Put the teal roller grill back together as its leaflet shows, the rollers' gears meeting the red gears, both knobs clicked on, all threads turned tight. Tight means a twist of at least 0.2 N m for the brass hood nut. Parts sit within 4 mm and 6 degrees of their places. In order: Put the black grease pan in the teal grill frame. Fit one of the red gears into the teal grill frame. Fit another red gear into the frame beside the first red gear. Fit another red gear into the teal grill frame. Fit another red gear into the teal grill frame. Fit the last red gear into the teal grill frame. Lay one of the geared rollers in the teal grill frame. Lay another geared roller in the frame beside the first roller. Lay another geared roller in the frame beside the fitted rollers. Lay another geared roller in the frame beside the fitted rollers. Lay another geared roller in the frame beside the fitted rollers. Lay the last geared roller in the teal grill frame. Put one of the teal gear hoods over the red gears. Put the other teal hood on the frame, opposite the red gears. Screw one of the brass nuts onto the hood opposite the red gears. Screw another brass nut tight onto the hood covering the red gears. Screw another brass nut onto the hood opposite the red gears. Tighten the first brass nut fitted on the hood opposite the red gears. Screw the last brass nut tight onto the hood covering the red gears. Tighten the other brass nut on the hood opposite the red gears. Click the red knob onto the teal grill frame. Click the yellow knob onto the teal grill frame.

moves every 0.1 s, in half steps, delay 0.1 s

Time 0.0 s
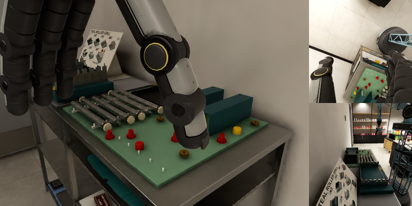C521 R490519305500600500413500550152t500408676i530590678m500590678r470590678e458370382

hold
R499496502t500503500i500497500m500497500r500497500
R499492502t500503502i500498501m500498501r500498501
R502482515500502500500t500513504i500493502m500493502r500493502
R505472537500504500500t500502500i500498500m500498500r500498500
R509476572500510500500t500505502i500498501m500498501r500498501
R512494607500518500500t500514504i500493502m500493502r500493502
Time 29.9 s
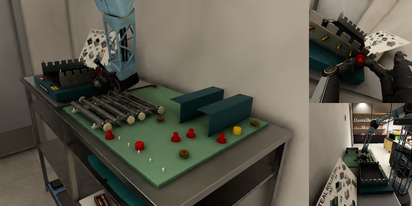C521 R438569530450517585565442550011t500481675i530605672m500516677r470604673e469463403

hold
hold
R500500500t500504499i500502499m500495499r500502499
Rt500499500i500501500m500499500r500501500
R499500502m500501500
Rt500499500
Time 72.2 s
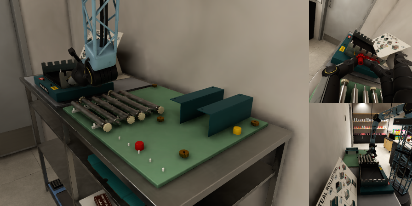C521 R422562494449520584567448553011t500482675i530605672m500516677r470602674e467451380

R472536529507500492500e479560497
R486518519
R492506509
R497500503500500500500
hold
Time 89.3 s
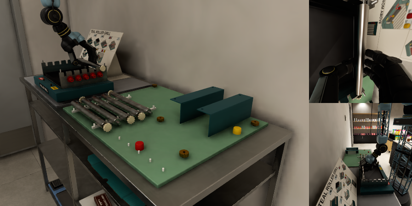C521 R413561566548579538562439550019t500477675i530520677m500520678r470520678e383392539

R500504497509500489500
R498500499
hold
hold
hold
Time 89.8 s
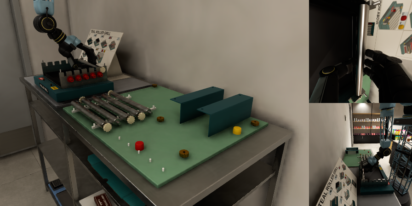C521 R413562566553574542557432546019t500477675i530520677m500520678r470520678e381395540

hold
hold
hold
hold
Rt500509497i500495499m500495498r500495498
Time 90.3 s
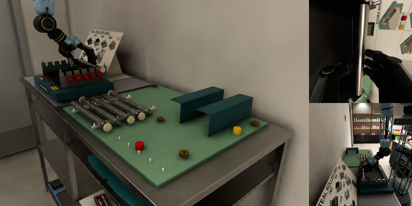C521 R413562566553574542557433546019t500477675i530520677m500520678r470520678e381395540

Rt500502500i500499500m500499500r500499500
Rt500499500i500501500m500501500r500501500
hold
Ri500501500m500501500r500501500
Rt500500499i500502500m500501500r500501500
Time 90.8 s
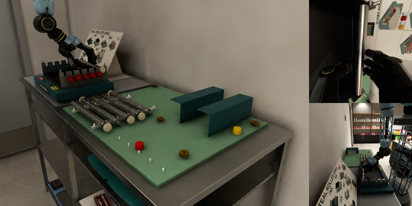C521 R413562566553574542557433546023t500475676i530521678m500521678r470521678e381395540

R498498499t500498500i500503500m500503500r500503500
R495494496
R488480489t500498500
R483466483500504503500i500502500m500502500r500502500
R488444471503512508500t500499500r500502500
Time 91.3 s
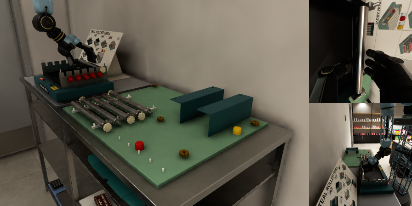C521 R411559564553574542557433546027t500473675i530524678m500524678r470524678e380391540

R503430460508522518500
R532438443512534529500t500499500m500501500e561414458
R557456433514546539500e564424455
R568478429515554543500e565440456
R569490433513558543500e572454454
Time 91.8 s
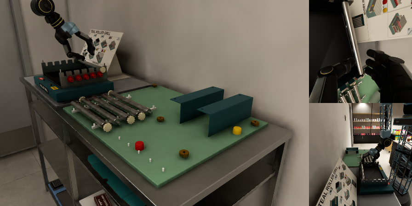C521 R417546551546582535581445521030t500472675i530526678m500526678r470526678e394373530

R568498435511560542500e572466454
R566500438510562540500e575470451
R559500442508562536500e578476448
R555502447505560534500e584480441
R553502448503562532500e587482435
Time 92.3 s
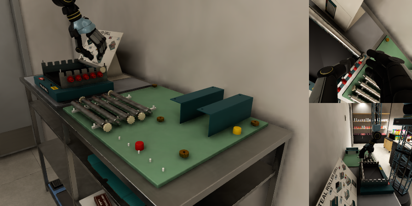C521 R433546535531592523592477468030t500472675i530526678m500526678r470526678e414366517

R556502448501564533500e588486431
R556502448498566530500e581490433
R555504447496568529500e563496444
R552504450495568527500
R555504450492568525500
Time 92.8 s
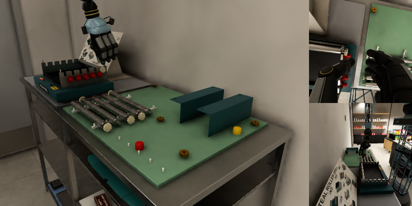C521 R447547521514599509561498421030t500472675i530526678m500526678r470526678e432364502

R555506450490568523500
R555508447486568522500
R556510445483568520500e468540552
R556510448481568515500e472554553
R559516445478568513500
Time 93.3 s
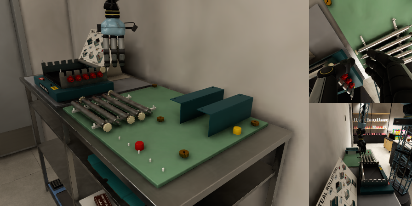C521 R461549507495600495504495400030t500472675i530526678m500526678r470526678e428371509

R562522442475568513500
R560536441472568510500
R557548444471566509500
R545568452471562506500
R533582460473556503500
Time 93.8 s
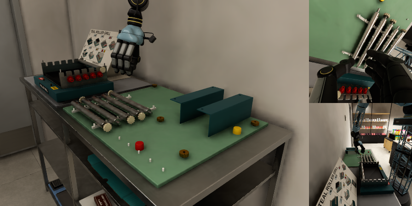C521 R476557493477595481448471419030t500472675i530526678m500526678r470526678e429398518

R517584472479542503500
R503572481486526501500
R495548490493514499500
R494524495
hold
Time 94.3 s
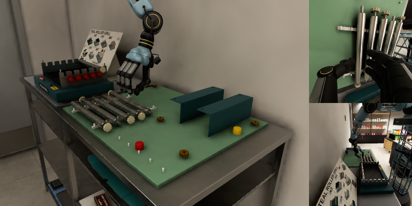C521 R478575487469592474429460442030t500472675i530526678m500526678r470526678e432418518

R500502500
hold
hold
hold
R500502500
R498508499
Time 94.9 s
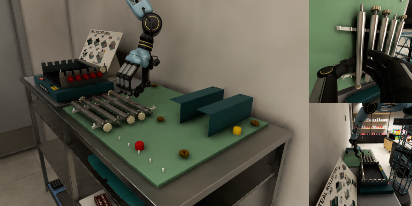C521 R478575487470592475429461442030t500472675i530526678m500526678r470526678e432418518

R495524496
R494536492
R491540489
R492532491
R494520495
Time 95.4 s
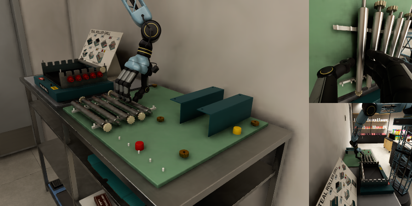C521 R476583485469592475429460442030t500472675i530526678m500526678r470526678e433425517

R497510497
Rt500499501
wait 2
Rt500501501i500497500m500497500r500497500
Rt500503501i500496500m500495500r500495500
R497504497i500496500
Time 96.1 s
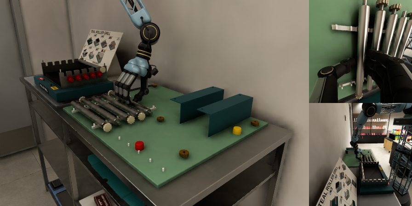C521 R476584485470592475429461441027t500474675i530525678m500525678r470525678e433425517

Rt500504500i500501500m500501500r500501500
Rt500501499i500499499m500499499r500499499
Rt500507497i500495498m500495498r500495498
Rt500514494i500491497m500490497r500490497
Rt500521491i500487496m500487496r500487496
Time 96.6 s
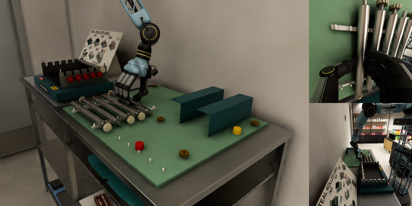C521 R476585485470592475429461442021t500478674i530522677m500522677r470522677e433425517

R500498500500498500500t500522490
R500494500t500522491m500488496r500488496
R500476500503494500500t500521491
R499446502507488501500t500520492
R496420505513476501500i500489497r500489497
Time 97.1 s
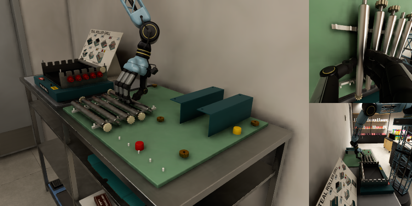C521 R476580485471592476432462437018t500479674i530521677m500521677r470521677e433420517

R491402508516462500500e485390508
R485396514518452500500t500519492i500490497m500489497e475378507
R475402526521444500500t500518493m500490497r500490497e476372497
R467412535524438500500t500517493e482374484
R456426544523432499500i500491497r500491497e480384480
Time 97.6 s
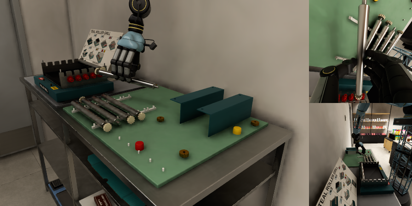C521 R471556490481597482466477409019t500479674i530521677m500521678r470521678e428388516

R449440551521430497500t500516494m500491497e480396477
R443456559520430496500e481410476
R443466559518430495500t500515494e488428474
R444476560517430493500i500492497e493442475
R444482560517430493500e496452478
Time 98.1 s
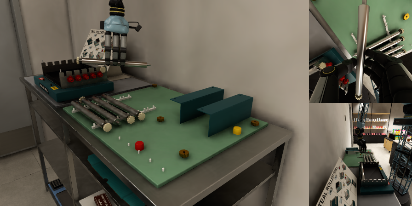C521 R458545505495599491527493404019t500479675i530521677m500521678r470521678e424366510

R443486559512430492500e495464482
R443488559512428489500e492470488
R441492560511428488500e486480498
R443492559508430485500
R441496560506430484500
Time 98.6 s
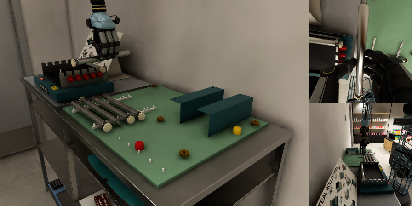C521 R443542520507600501579495439019t500479675i530521677m500521678r470521678e420359509

R440496562505430483500e444496536
R440496562500430482500e421500550
R436496566499426480500e403504559
R432496571499428477500e393506558
R432496571497432476500e393508552
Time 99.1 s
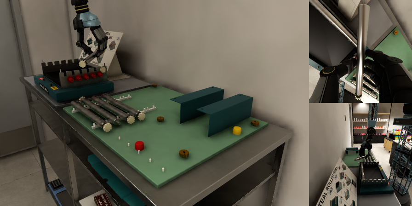C521 R428542537520597511598480498019t500479675i530521677m500521678r470521678e401360521

R431496572494434476500e385510548
R430498574493436475500e382514546
R430510574493440475500e391528542
R434526569491446476500e406542540
R454538550493462483500e433550534
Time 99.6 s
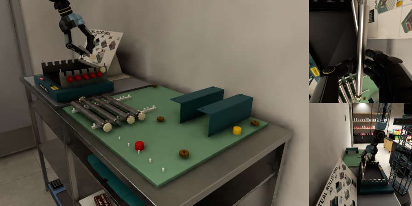C521 R410544556532593520578462550019t500479675i530521677m500521678r470521678e373365532

R473544527496476489500e461552527
R492534509
R499518502
hold
R500498497500500500500
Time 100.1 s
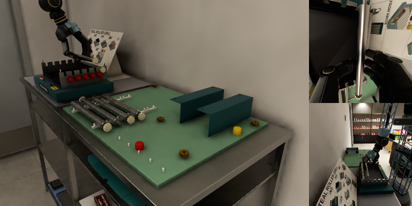C521 R407551560535591522570459559019t500479675i530521677m500521678r470521678e368373536

hold
R500498500
hold
hold
hold
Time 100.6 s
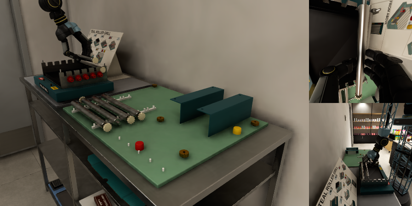C521 R407551560535591522570460559019t500479675i530521677m500521678r470521678e368373536

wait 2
R500500500
R500504500
R500508500498500499500
R500514500
R499518502
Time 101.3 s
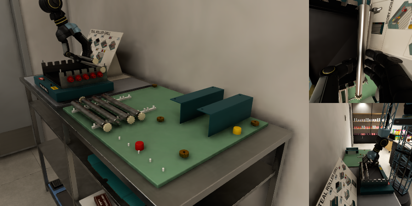C521 R407553560535591521570460559019t500479675i530521677m500521678r470521678e367375537

R499518502502500501500
R499514502504500501500
R501514498507500501500
R498518496510500501500
R498522496516500490500
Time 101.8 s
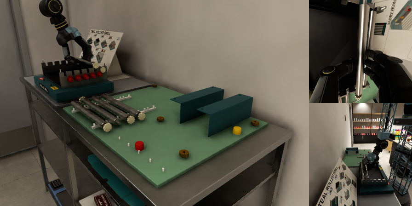C521 R407558560535590525570457557019t500479675i530521677m500521678r470521678e373380538

R495522496521500479500
R494520498524500470500
R494518498522500472500
R498512496516500479500
R501504496511500488500
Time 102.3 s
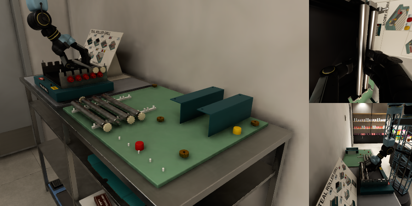C521 R406562560551576540559435548019t500478675i530521677m500521677r470521678e364394542

R501500499
hold
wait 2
Rt500508497i500496499m500496499r500496499
R500498500t500501500i500499500m500499500r500499500
Rt500499500i500501500m500501500r500501500
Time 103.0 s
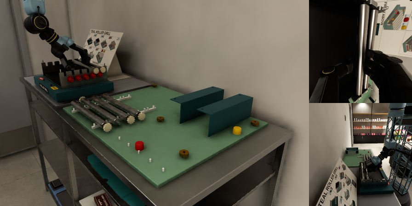C521 R406562560553574541558433546019t500478675i530521677m500521677r470521678e363396543

hold
Rt500500499i500502500m500502500r500501500
Rt500500499r500502500
R498498499t500499500i500502500m500502500r500502500
R495494496t500499500i500501500
R489482491
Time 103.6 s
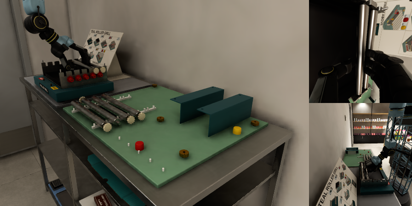C521 R406562560553574541558433546025t500475675i530523677m500523678r470523678e363395543

R483466483499500502500m500501500r500501500
R488444471495500506500t500498500i500501500m500502500r500502500
R502430459489500512500t500498501i500502501
R528440447483500522500t500498501e560400465
R550460440476500530500t500498501r500501500
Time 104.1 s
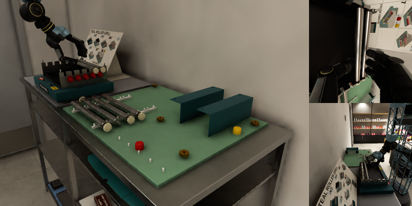C521 R405549551546581537563441551029t500473675i530525678m500525678r470525678e368378538

R560476438472500534500i500501500
R560486441470500537500
R560494444470498537500
R560498447470498537500
R562500445468500539500
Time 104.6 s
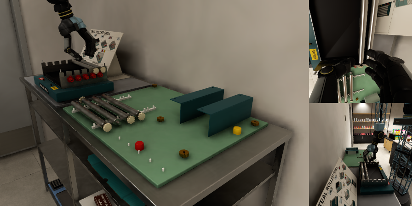C521 R419546536519597514575476562030t500472676i530526678m500526678r470526678e399363523

R562500445467500540500
R564502442469500542500
R572504433469500542500
R580506424467500543500
R588510415471498539500
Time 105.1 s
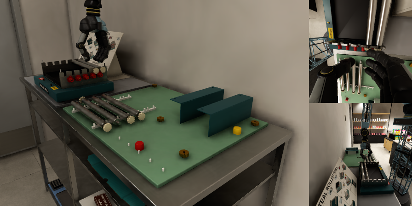C521 R435547520484598487576521562030t500472676i530526678m500526678r470526678e427366508

R595512405476500530500
R598518397484500518500
R597522396
R590536401497500503500
R583550405
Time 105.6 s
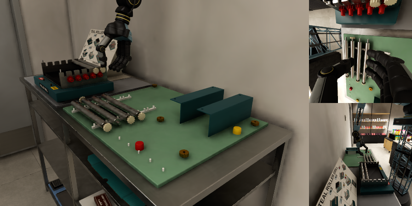C521 R459552494470592475571539559030t500472676i530526678m500526678r470526678e448378493

R569572422
R547590443
R522590463
R506576478
R498550490
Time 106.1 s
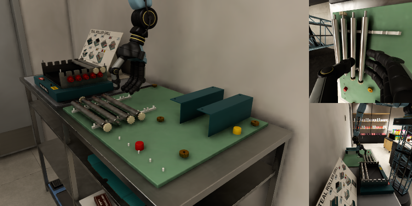C521 R470572481469592475571540558030t500472676i530526678m500526678r470526678e459398486

R495526496
R497508500
R497502500501500498500
hold
hold
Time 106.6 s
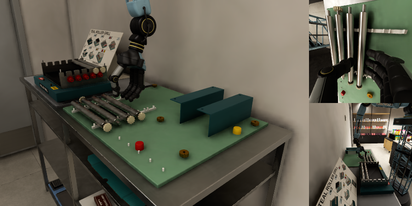C521 R469576480470592475571539559030t500472676i530526678m500526678r470526678e459401486

hold
R500502500
R498508499
R494522495
R489534491
R488538489
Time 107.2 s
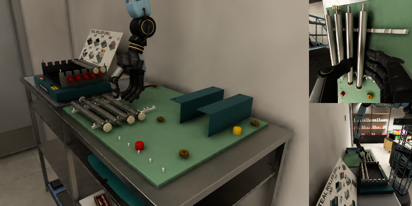C521 R468579479470592475571539559030t500472676i530526678m500526678r470526678e459404486

R491532492
R493522496
R496510499
hold
hold
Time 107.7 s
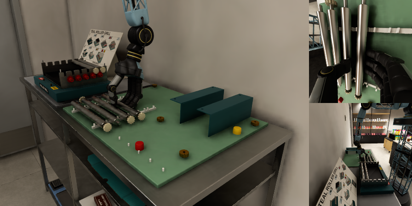C521 R467584478470592475571539559030t500472676i530525678m500526678r470526678e460408486

Rt500504500i500497500m500497500r500497500
Rt500505500i500496500m500496500r500496500
Rt500505500i500496500
Rt500504500i500496500m500496500r500496500
Rt500506498i500498500m500498500r500498500
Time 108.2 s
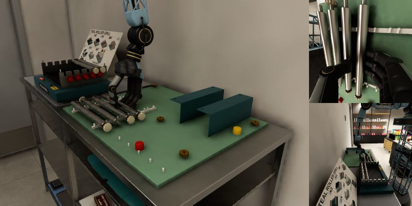C521 R467585478470592475571539559023t500476676i530522678m500522678r470522678e460409486

Rt500514495i500494498m500495498r500494498
R500498500t500519492i500492497m500492497r500492497
R500494500t500516493m500493497r500493497
R500476500501500498500t500515494i500491497m500492497r500492497
R499448502503500497500t500514495m500492498
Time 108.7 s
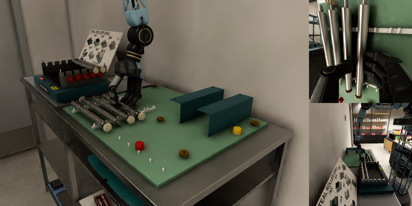C521 R466584478470592475571539559019t500479675i530522678m500522678r470522678e460407486

R493416508504500493500
R484394515506500490500
R471386530510500485500
R452396551513500482500
R434414572514498481500
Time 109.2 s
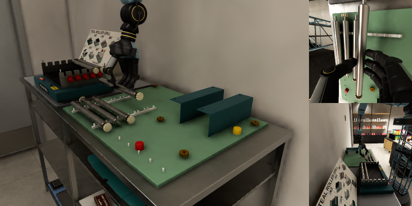C521 R461558484481597483575525561019t500478675i530521678m500521678r470522678e452378487

R418436590516498479500
R410458599517500475500t500513496i500492498r500492498
R409474601517500475500
R409484601518500476500t500512496
R407490602520500475500m500493498r500493498e400488577
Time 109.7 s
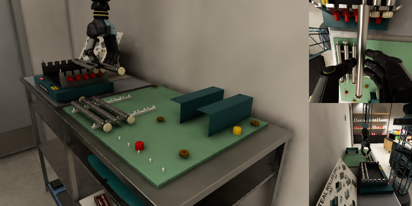C521 R442548507500600497577502564019t500478676i530521678m500521678r470521678e429363505

R407492602520500475500t500511496i500493498m500494498r500494498e400496574
R409492601517500475500t500510496i500494498e404502567
R409492601517498478500t500509497m500495498r500495498e412506558
R410492599517498478500e413510551
R411488601516500479500t500509497i500495498e403510550
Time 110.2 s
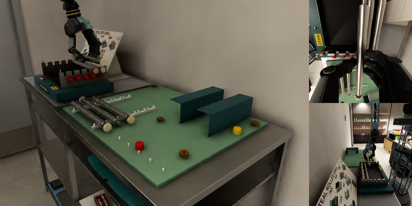C521 R419546533522597512574475562020t500478676i530521678m500521678r470521678e404364521

R415494593513500482500
R423504584510500485500
R446522559506500490500
R471532536505500494500
R490528515t500510496i500494498
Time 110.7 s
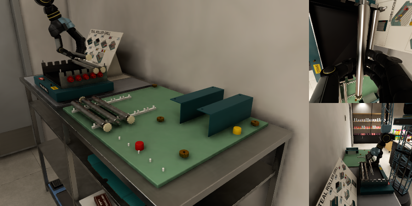C521 R401548553534592521570460559020t500478676i530521678m500521678r470521678e382370532

R499514504
hold
R498500499t500511496m500494498
hold
Ri500493498r500494498
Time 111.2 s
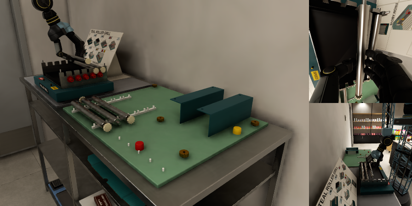C521 R400551555535591522570459559020t500478676i530521678m500521678r470521678e383372533

hold
hold
hold
R500500500
R498504499
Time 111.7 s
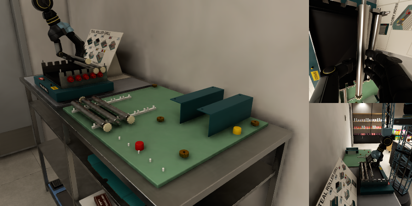C521 R400551555535591522570460559020t500478676i530521678m500521678r470521678e383372533

R497508500500500497500
R497514500
R497518500
R499516502502500501500
R499514502503500503500
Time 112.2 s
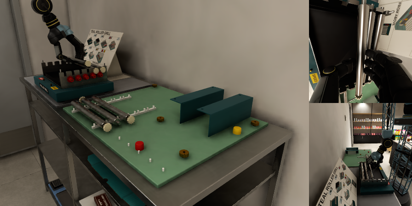C521 R400555555535591522570459559020t500478676i530521678m500521678r470521678e382376535

R500514500506500502500
R500520497508500499500
R500522494516498490500
R497522495521498479500
R494518495525500471500
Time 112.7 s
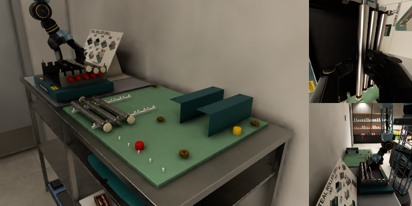C521 R400560554540586531567449554020t500478676i530521678m500521678r470521677e387386537

R494516498525500471500
R496512499517500480500
R500506497509500487500
hold
hold
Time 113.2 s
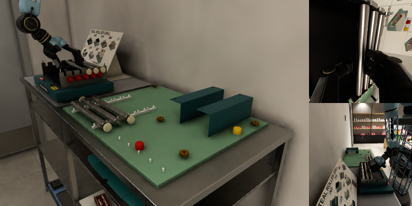C521 R399562554553574542557433547020t500478676i530521678m500521678r470521677e379397541

hold
Rt500508497i500495498m500496499r500496499
Rt500503499i500498499m500498499r500499499
Rt500499500i500501500m500501500r500501500
hold
